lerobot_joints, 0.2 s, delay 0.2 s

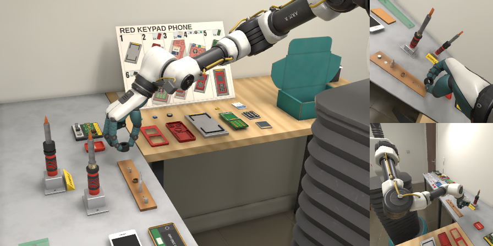R joints -15 59 105 40 -48 27, 412 -480 81, 0 0 -100, 99 -11 0, 19, tips 15 30 124, 24 64 125, 6 64 125, -9 40 59, -21 40 54. Torso joints 399. Base. Camera 830 370 583, -53 -74 -42, -82 57 3
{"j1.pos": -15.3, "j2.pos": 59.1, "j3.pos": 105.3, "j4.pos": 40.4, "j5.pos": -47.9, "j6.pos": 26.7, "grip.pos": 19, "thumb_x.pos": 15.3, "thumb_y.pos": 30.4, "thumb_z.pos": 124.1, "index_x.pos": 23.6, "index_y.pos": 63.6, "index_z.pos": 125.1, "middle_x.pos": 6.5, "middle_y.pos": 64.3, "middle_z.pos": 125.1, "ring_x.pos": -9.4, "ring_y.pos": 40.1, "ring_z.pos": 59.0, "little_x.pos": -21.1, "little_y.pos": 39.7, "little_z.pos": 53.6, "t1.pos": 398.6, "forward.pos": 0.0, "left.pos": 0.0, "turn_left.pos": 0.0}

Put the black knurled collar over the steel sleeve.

{"j1.pos": 0.4, "j2.pos": 56.4, "j3.pos": 108.2, "j4.pos": 55.4, "j5.pos": -62.7, "j6.pos": 3.4, "grip.pos": 4, "thumb_x.pos": 16.1, "thumb_y.pos": 40.7, "thumb_z.pos": 120.7, "index_x.pos": 22.6, "index_y.pos": 57.3, "index_z.pos": 123.4, "middle_x.pos": 6.3, "middle_y.pos": 58.9, "middle_z.pos": 123.2, "ring_x.pos": -10.4, "ring_y.pos": 41.2, "ring_z.pos": 57.1, "little_x.pos": -21.2, "little_y.pos": 41.2, "little_z.pos": 50.9, "t1.pos": 398.6, "forward.pos": 0.1, "left.pos": -0.1, "turn_left.pos": 0.0}
